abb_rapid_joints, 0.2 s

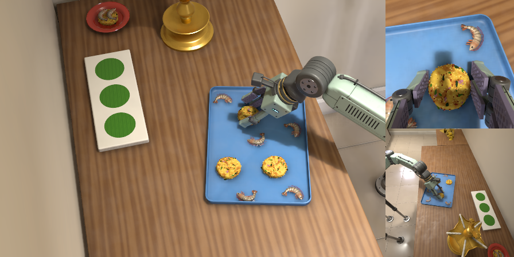R joints -91 80 83 129 -80 -65 160, 687 101 851, 53 -28 -80, -34 -93 10, 53. Torso joints 617. Base. Camera 827 1063 2106, 0 -59 -81, -100 5 -4
MoveAbsJ [-91.0,79.9,83.0,129.3,-80.2,-65.2,160.1], vmax, fine, tool0;
g_MoveTo 53.1;
Set_torso [616.9];
Set_base [0.0,0.0,0.0];

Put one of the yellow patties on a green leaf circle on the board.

MoveAbsJ [-90.6,81.0,80.8,129.2,-82.2,-66.3,159.8], vmax, fine, tool0;
g_MoveTo 51.4;
